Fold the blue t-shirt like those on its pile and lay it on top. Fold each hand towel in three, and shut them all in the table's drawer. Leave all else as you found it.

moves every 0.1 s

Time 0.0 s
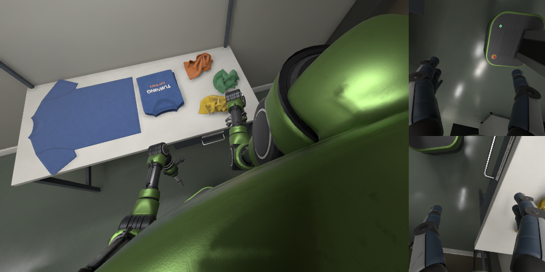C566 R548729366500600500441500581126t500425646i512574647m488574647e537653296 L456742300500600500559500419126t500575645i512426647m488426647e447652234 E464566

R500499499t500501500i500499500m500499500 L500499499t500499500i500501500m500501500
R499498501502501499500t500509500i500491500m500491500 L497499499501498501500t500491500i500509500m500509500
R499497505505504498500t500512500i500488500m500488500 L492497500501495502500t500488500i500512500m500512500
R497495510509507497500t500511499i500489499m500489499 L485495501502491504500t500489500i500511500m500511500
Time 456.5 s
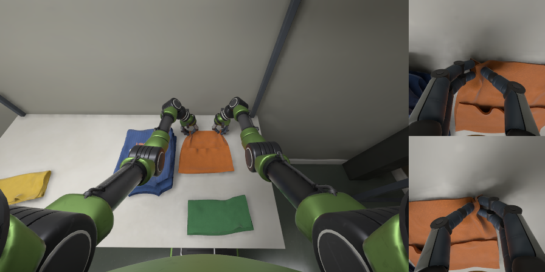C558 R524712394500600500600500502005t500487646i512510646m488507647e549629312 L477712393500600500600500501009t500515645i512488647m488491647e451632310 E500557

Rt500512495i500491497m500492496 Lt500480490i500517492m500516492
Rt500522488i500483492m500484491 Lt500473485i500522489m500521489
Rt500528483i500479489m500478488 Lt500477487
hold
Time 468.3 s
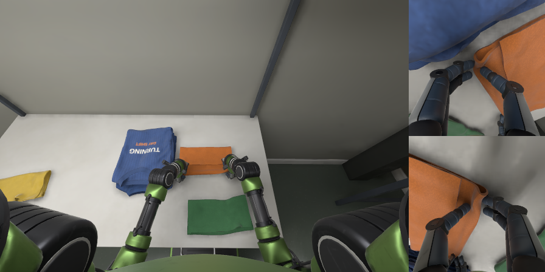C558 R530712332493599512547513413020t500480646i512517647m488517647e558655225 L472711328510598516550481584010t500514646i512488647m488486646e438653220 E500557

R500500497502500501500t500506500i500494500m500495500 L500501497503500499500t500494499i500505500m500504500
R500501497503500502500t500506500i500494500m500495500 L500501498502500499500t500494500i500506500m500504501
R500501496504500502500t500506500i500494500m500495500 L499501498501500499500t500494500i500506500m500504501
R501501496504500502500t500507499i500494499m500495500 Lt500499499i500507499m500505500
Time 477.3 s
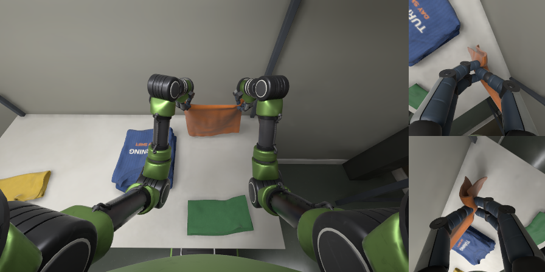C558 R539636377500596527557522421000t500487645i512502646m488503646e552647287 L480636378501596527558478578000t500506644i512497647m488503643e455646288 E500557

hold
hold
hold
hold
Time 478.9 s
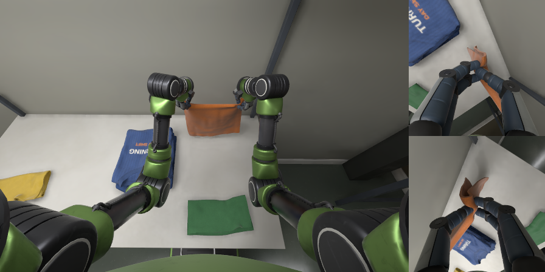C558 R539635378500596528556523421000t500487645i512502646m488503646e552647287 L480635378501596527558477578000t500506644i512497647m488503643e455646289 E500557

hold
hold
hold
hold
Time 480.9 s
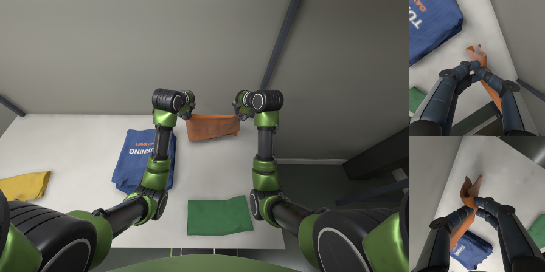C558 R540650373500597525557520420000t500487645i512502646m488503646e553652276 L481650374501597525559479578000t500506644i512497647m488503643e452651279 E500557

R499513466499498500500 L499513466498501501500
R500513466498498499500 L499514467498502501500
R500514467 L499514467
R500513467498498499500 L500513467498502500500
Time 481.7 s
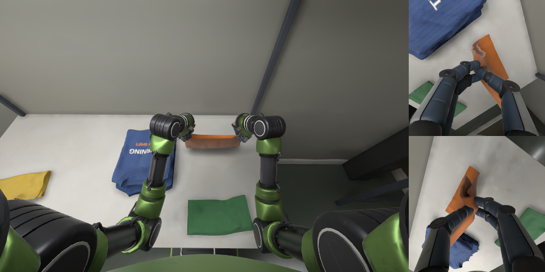C558 R539659352500598522560517422000t500487645i512502646m488503646e554657255 L480659352501598521562483576000t500506644i512497647m488503643e448656258 E500557

R500518469497498500500 L500518469497502501500
R500519470496498499500 L500519470496502500500
R500520471496498499500 L499520471496501500500
R499521472496498500500 L499521472496501500500
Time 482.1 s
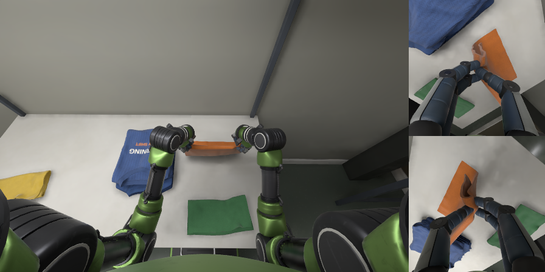C558 R539666341500598517562514423000t500487645i512502646m488503646e554657244 L481666342501598517564486576000t500506644i512497647m488503643e445657248 E500557

R499522472496498500500 L499522472496502501500
R500523473496499500500 L499523473496502500500
R500523474495499500500 L500523474495501500500
R500521479495500500500 L500521480495500500500
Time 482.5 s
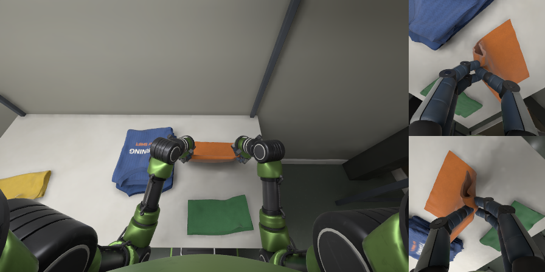C558 R539674333500599513563510423000t500487645i512502646m488503646e555657234 L480674333501599513565490575000t500506644i512497647m488503643e441657240 E500557

R500517485496500500500 L500517485496500500500
R500511492497500500500 L499511492497500500500
hold
hold
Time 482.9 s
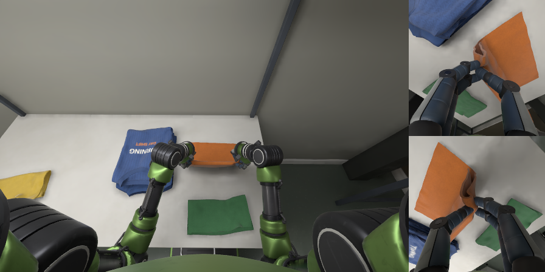C558 R539679329499600509563507423000t500487645i512502646m488503646e555656230 L480679329501600509565493575000t500506644i512497647m488503643e440657237 E500557

hold
hold
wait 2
R500501503499500500500 L500501503498500500500
R500502509497500500500 L500503509497500500500
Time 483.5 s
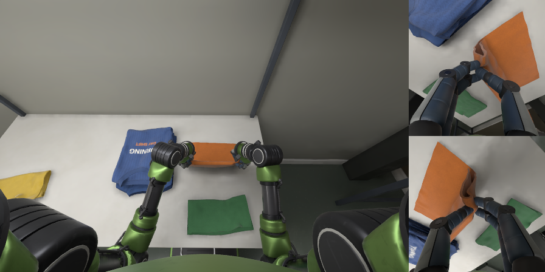C558 R539679330499600508563507423000t500487645i512502646m488503646e555656231 L480679330501600507565494576000t500506644i512497647m488503643e441657237 E500557

R500505516494501500500 L500505518494499500500
R500506523492501500500 L500507525492499500500
R500507526491501500500 L500507529491499500500
R500507528490501500500 L500507530490499500500
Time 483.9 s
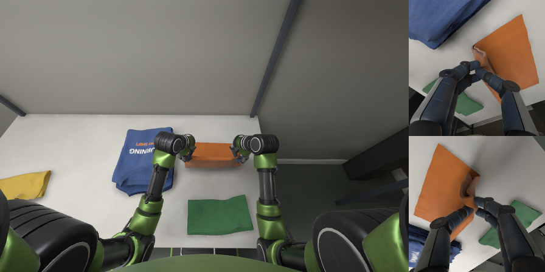C558 R539681337499600499562499422000t500488645i512502646m488503646e554657242 L480681338500600498565501576000t500506644i512497647m488503643e444657247 E500557

R500507528490501500500 L500507530490499500500
R501507528489501500500 L500507529490499501500
R501506528489501500500 L500506530489499501500
R501506528489501500500 L500506530489499501500
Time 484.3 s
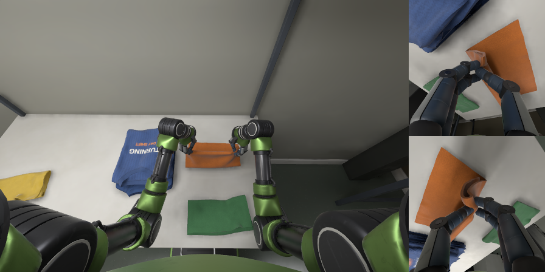C558 R539684346499599485561489422000t500488645i512502646m488503646e554656257 L481684348500599485564512576000t500506643i512497647m488503643e448656262 E500557

R500508529489501499500 L500508530489499500500
R500510528488501499500 L500510529489499500500
R500512527488501499500 L500512528488499500500
R500513526488501500500 L500513527487498501500
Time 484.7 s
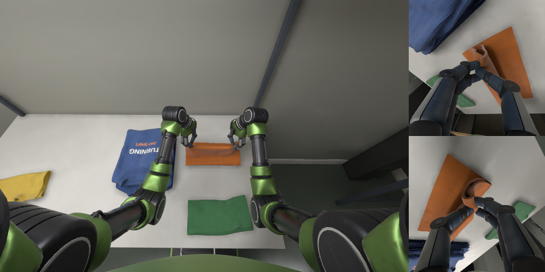C558 R539688355500596471560477423000t500488645i512502646m488503646e553653272 L481688358500596471563523575000t500506643i512497647m488503643e451652277 E500557

R500516524487501500500 L500516525487498501500
R500518523487501500500 L500518524487499501500
R500520522487501500500 L500520522487499500500
R500521521488501500500 L500521521488499500500
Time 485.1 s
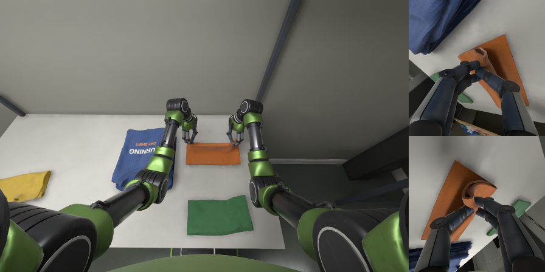C558 R539694363499590456559465427000t500488644i512502646m488504646e553647287 L481694366499590456561535571000t500506643i512497647m488503643e453645291 E500557

R500523519488501499500 L500523519488499500500
R500523517489501499500 L500524517489499501500
R500521513491501499500 L500521513491499501500
R500516508493501500500 L499517508493499501500
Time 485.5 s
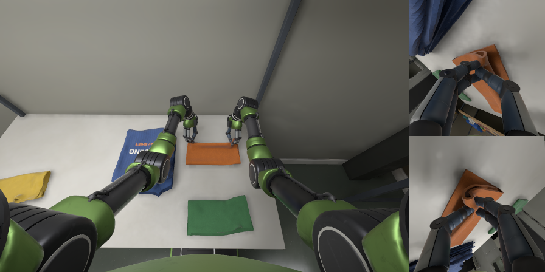C558 R539701368499584445558456432000t500488644i512502646m488504646e553639300 L481701371499584445560544566000t500506643i512497647m488503643e455635305 E500557

R500510503
R500504500499500500500 L499504500
L500500499
hold
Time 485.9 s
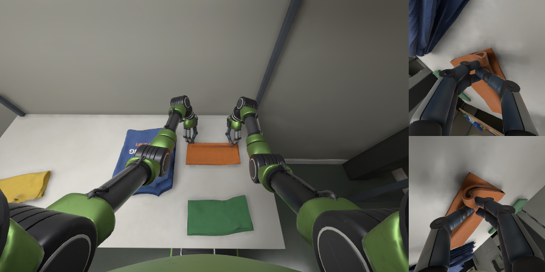C558 R539704369499582443558454433000t500488644i512502646m488504646e553636303 L481704372499582442560547565000t500506643i512497647m488503643e456631309 E500557

hold
hold
R500501499t500524487i500482490m500482490 L500501499t500480487i500520488m500511493
R500502499501500500500t500510495i500497496m500497496 L499502498501500500500t500495496i500504495m500496499
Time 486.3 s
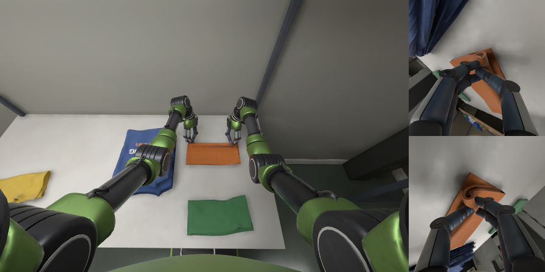C558 R539704369499582443558454433000t500488644i512503646m488504646e553636303 L481704372499582442560547565000t500506643i512497647m488503643e456631309 E500557

R500503498502500500500t500493500i500515500m500514500 L499504498502500500500t500513501i500486499m500484502
R500504498t500487501i500520500m500519500 L499504498t500519502i500484499m500477503
R500504497502500500500t500485502i500520501m500519501 L500504498502500500500t500520503i500479501m500478504
R500505497502500500500t500491501i500511500m500511500 L500504499502500499500t500510502i500487501m500486502
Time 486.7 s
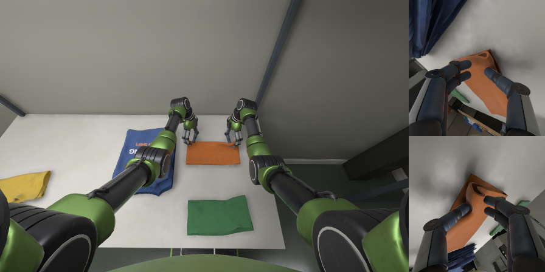C558 R540706369499583444558455432026t500478645i512520646m488521646e553637302 L481706372499583444560545566023t500522645i512482646m488483646e455632308 E500557

Ri500504500m500504500 Li500494501
Rt500500501 Lt500501500i500499500
Rt500501500 L500500499501500500500
Rm500499500
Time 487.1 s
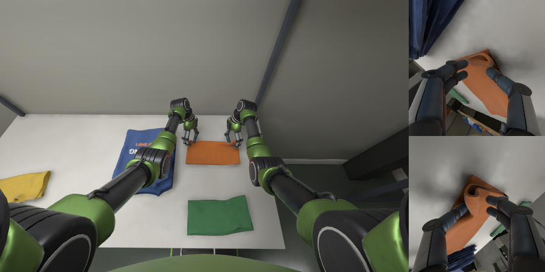C558 R540707369499584445558456432033t500475646i512524646m488525646e553638301 L481707372500584445560544567032t500525645i512476647m488476647e455633307 E500557

R500499499
L499499498
hold
hold
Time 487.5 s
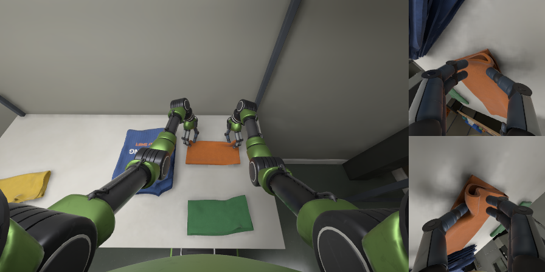C558 R540707369499584445558456432032t500475645i512524646m488524646e553638301 L481707372500584445560544567032t500526645i512476647m488476647e455633307 E500557

hold
R500499500 L500499499
R500498503503500500500 L500498502503500500500
R500496506506500500500 L500496506506500500500
R500493509510500500500 L500494510510500500500
R500490512513500500500 L500490512513500500500t500500501
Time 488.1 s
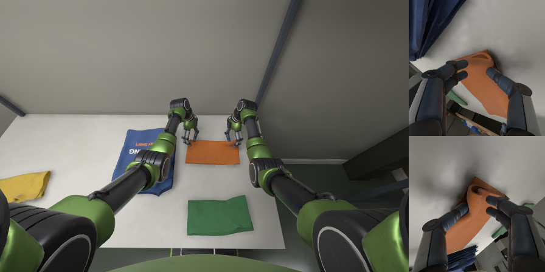C558 R540706371499587450558460429032t500475645i512524646m488524646e553639300 L481706374500587450560540569032t500526645i512476647m488476647e455635305 E500557

R500485511516500500500 L500484512516500500500
R500479510519500500500 L500478509519500500500t500499500
R500472505521500500500 L500472506521500500500
R500469501521500500500 L500469501521500500500
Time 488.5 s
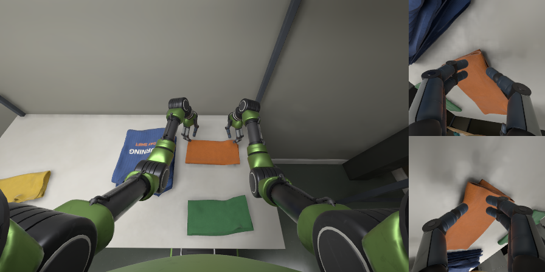C558 R540700375499595469558475422032t500475645i512524646m488524646e553644292 L481700378500595469560525576032t500525646i512476647m488476647e454641296 E500557

R500476499516500500500 L499476499515500500500
L499487498
R499496499
R499499500
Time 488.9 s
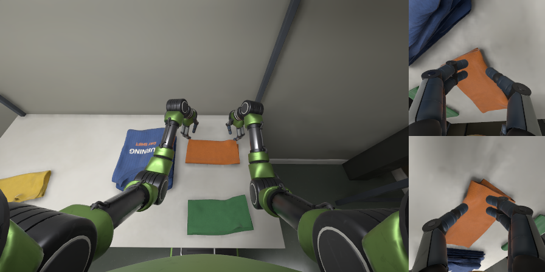C558 R540694376499599483558487420032t500475645i512524646m488524646e553648286 L481694379500598482560514579031t500525646i512476647m488476647e453645291 E500557

L500500500500500500500
hold
hold
hold
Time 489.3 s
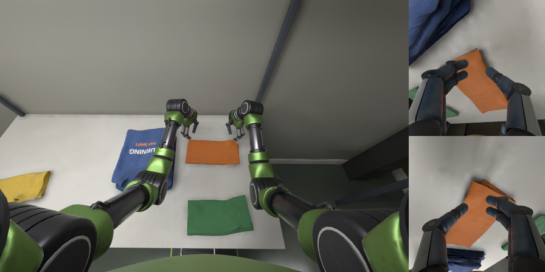C558 R540694376499598483558486420032t500475645i512524646m488524646e553648285 L481694379500598482560514579031t500525646i512476647m488476647e453645290 E500557

R500499498 L500499498
R500499498 L500499498
hold
hold
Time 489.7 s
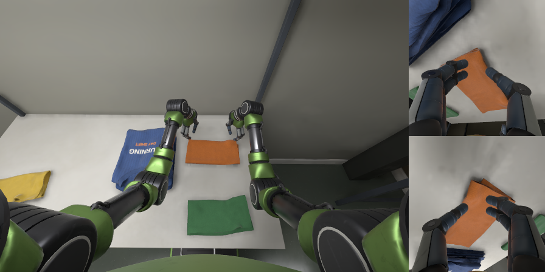C558 R540694375499598483558486420032t500475645i512524646m488524646e553648285 L481694378500598482560514579031t500525646i512476647m488476647e453645290 E500557

hold
B498500500
B493499500
B484499500
B476498499
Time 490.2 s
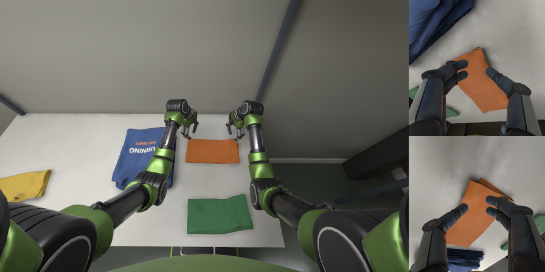C558 R540694374499598482558486420032t500475645i512524646m488524646e553648283 L481694377500598482560515579031t500525646i512476647m488476647e453645288 E500557

B467498499
B460497499
B453497499
B447496499
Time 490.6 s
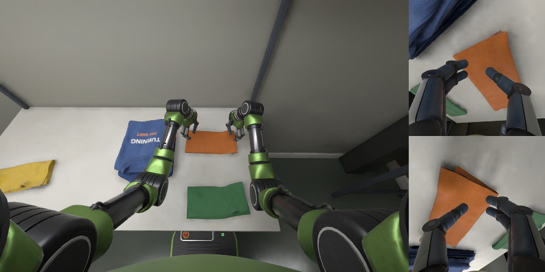C558 R540694375499598483558486420032t500475645i512524646m488524646e553648284 L481694378500598482560514579031t500525646i512476647m488476647e453646289 E500557

B441496499
B437496499
B434495499
B431495499
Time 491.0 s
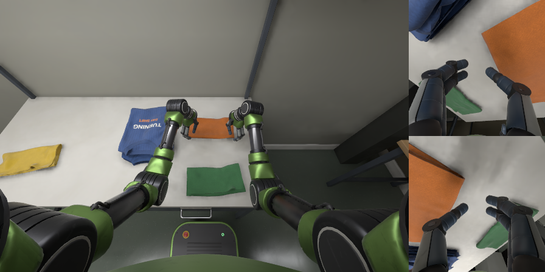C558 R540694375499598482558486420032t500475645i512524646m488524646e553648284 L481694378500598482560514579031t500525646i512476647m488476647e453645289 E500557

B428495499
B428495499
B428495499
B430495498
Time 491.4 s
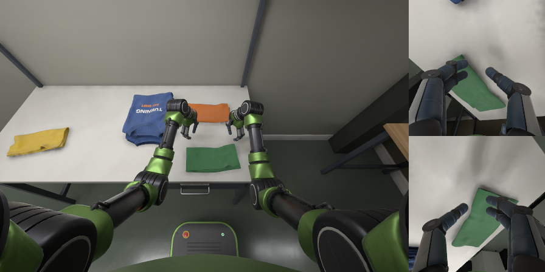C558 R540694375499598483558486420032t500475645i512524646m488524646e553648285 L481694378500598482560514579031t500525646i512476647m488476647e453645290 E500557

B432495498
B435495499
B439496499
B444496499
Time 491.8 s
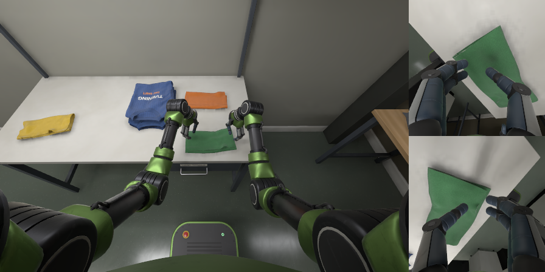C558 R540694376499598483558487420032t500475645i512524646m488524646e553648286 L481694379500598482560514579031t500525646i512476647m488476647e453645291 E500557

B450497499
L499500500 B457497499
B465498499
B472498500
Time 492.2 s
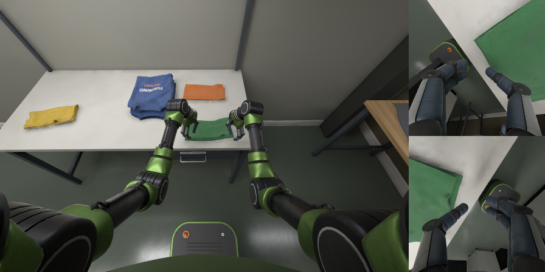C557 R540694376499598483558487420032t500475645i512524646m488524646e553648287 L481694379500598482560514579031t500525646i512476647m488476647e453645292 E500557

B480499500
B489499500
hold
hold
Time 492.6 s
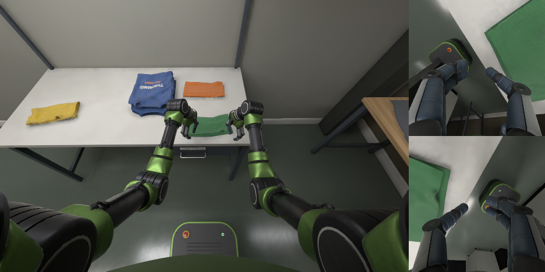C558 R540694376499598483558487420032t500475645i512524646m488524646e553648287 L481694379500598482560514579031t500525646i512476647m488476647e453645291 E500557

hold
hold
hold
L500499494502503500500t500502500i500498500m500498500
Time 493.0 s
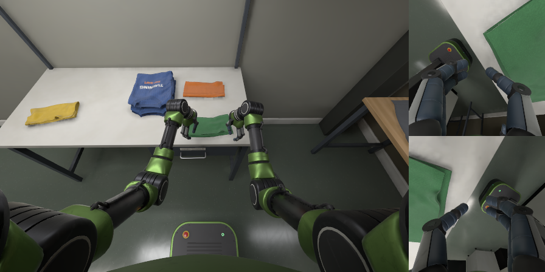C558 R540694375499598482558486420032t500475645i512524646m488524646e553648285 L481694378500598482560514579031t500525646i512476647m488476647e453645289 E500557

L500501492504508500500t500508500i500492500m500492500
L500503487506513500500t500508500i500492500
L500504483508517500500
L500504479509520500500
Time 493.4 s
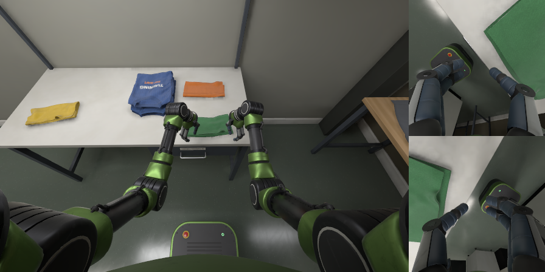C558 R540694375499598482558486420032t500475645i512524646m488524646e553648285 L481695375498599488569510571046t500532646i512469647m488469647e452648285 E500557

L500504478509521500500
L499504478509522500500
L499505479509522500500
L499505479510521500500
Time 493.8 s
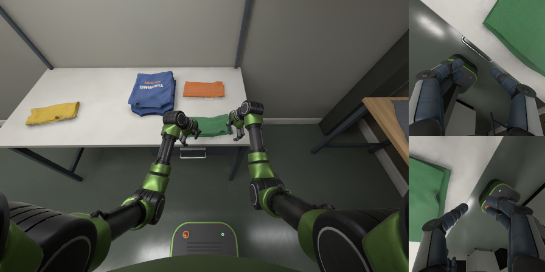C558 R540694375499598483558486420032t500475645i512524646m488524646e553648285 L481696368496600500585503552048t500533646i512468647m488468647e450652275 E500557

L500506479510521500500
L500507480510521499500
L500508480509521500500
L499509482509521501500
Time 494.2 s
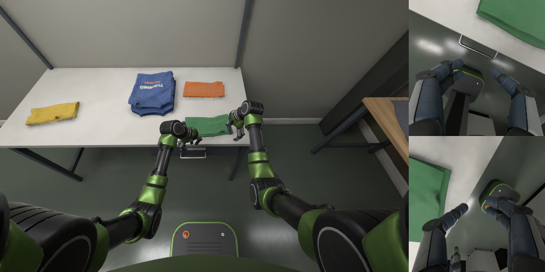C558 R540694376499598483558486420032t500475645i512524646m488524646e553648285 L481699362498599513595498530048t500533646i512468647m488468647e448655266 E500557

L500510483509521503500
L500510485509521505500
L501511486508520507500
L501511488508520508500
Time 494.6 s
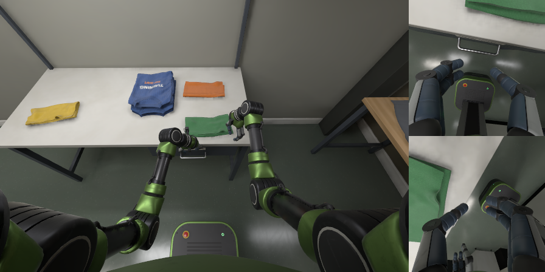C558 R540694376499598483558486420032t500475645i512524646m488524646e553648285 L481702357497597523600501505048t500533646i512468647m488468647e447656259 E500557

L501512489509520508500
L501513489509520508500
L501514489509520508500
L501514489509520509500
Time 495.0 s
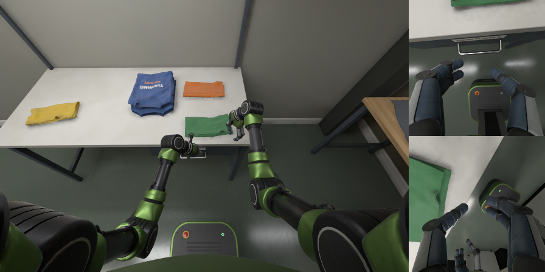C558 R540694376499598483558486420032t500475645i512524646m488524646e553648285 L481707354495594534598511483048t500533646i512468647m488468647e446657254 E500557

L501515489509520509500
L501514489509520508500
L500514490509520508500
L500514490509520508500
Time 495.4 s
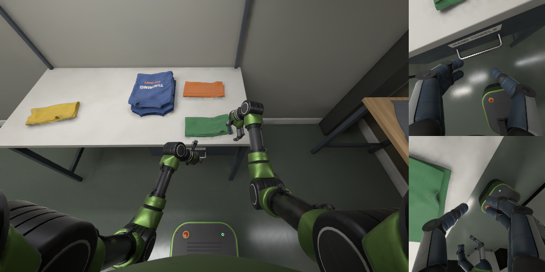C558 R540694376499598483558486420032t500475645i512524646m488524646e553648285 L481712351495589545589524462048t500533646i512468647m488468647e445657249 E500557

L500514491509520509500
L501514492509519508500
L501514493509519509500
L500515494509518511500
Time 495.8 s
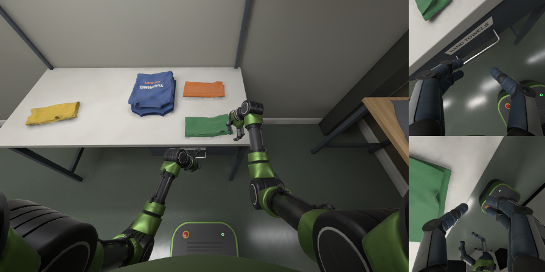C558 R540694376499598483558486420032t500475645i512524646m488524646e553648286 L482717349498583555576537446048t500533646i512468647m488468647e444657245 E500557

L500515495509516513500
L500515496510515514500
L501515496511514515500
L501515497511514515500
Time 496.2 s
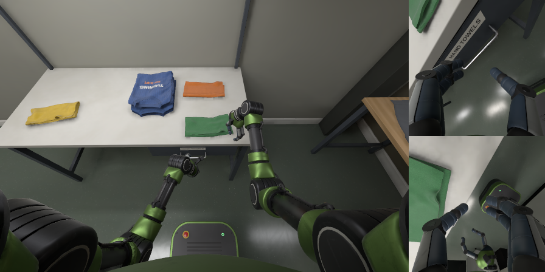C558 R540694376499598483558486420032t500475645i512524646m488524646e553648286 L482722348497576565558554439048t500533646i512468647m488468647e443657242 E500557

L500514499511514515500
L500515500511514515500
L500515500511514516500
L500515500511514516500
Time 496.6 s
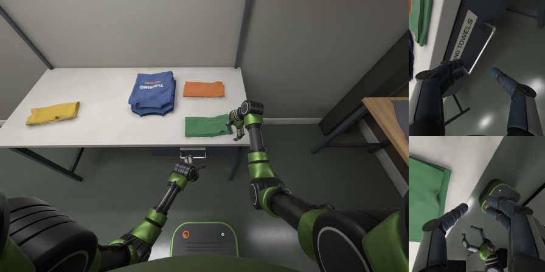C558 R540694376499598483558486420032t500475645i512524646m488524646e553648286 L482727348496566575536571440048t500533646i512468647m488468647e442657241 E500557

L500515500511514516500
L500515500511514515500
L500515500510513515500
L499512500509511513500
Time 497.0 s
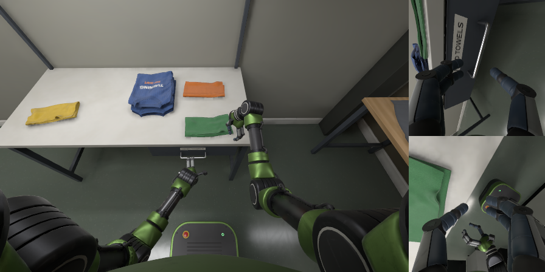C558 R540694376499598483558486420032t500475645i512524646m488524646e553648286 L482732349497555583512583445048t500533646i512468647m488468647e441657241 E500557

L499509500507509510500
L499505499
hold
hold
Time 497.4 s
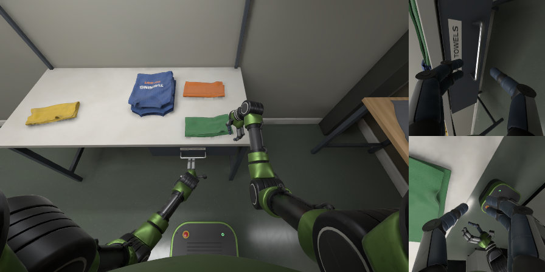C558 R540694376499598483558486420032t500475645i512524646m488524646e553648286 L481734349500550587501587450048t500533646i512468647m488468647e441657241 E500557

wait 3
L500500500
L500500501
hold
hold
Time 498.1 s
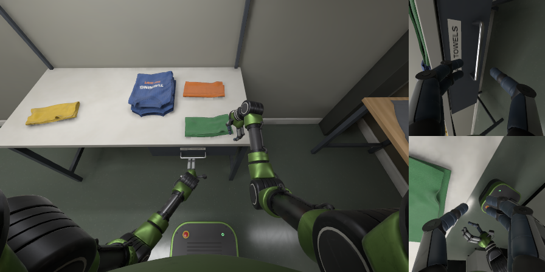C558 R540694376499598483558486420032t500475645i512524646m488524646e553648286 L482735349500550587501587450048t500533646i512468647m488468647e441657241 E500557

hold
L500504507t500495500i500504500m500505500
L500508515i500505500
L500512523t500495500i500505500m500505500
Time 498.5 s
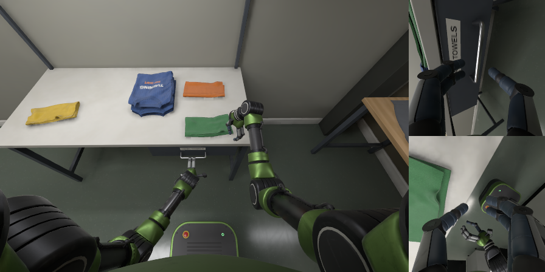C558 R540694376499598483558486420032t500475645i512524646m488524646e553648286 L482736353500550587501587450040t500529646i512472647m488472647e443657244 E500557

L500514526t500496499m500503499
L500514526t500491497i500507498m500507498
L500514523t500499500i500501500m500501500
L499511519t500502501m500499501
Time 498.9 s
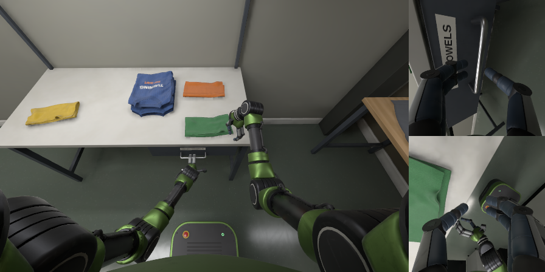C558 R540694376499598483558486420032t500475645i512524646m488524646e553648285 L482741361500550587501587450031t500524645i512476646m488476646e447657252 E500557

L499509516
L499506511
L500504508m500499500
hold
